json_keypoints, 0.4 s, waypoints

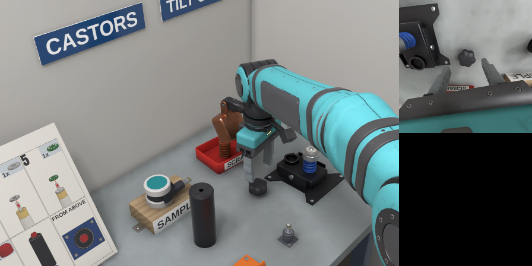R 618 -441 75, 0 0 -100, 0 100 0, 66. Camera 183 246 722, 55 -62 -56, -77 -63 -7
{"arm": {"points": [618.2, -440.9, 194.8, 617.8, -484.3, 74.9, 618.0, -398.0, 74.7]}}

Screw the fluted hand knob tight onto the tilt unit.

{"arm": {"points": [618.2, -438.8, 174.7, 618.3, -481.9, 54.6, 618.5, -395.5, 54.7]}}
